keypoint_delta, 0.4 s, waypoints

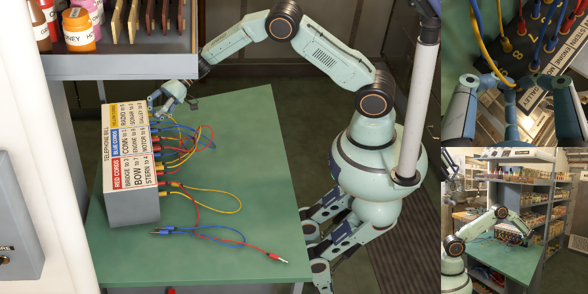R -214 1013 1336, -62 53 -58, -42 -85 -32, 6, tips 0 -9 130, 10 10 133, -9 -3 129. Base. Camera 1112, 1 65 76, 100 -2 0

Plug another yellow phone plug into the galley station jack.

R499500501497495497503505501t500501500i499500500m501500500 B500500500
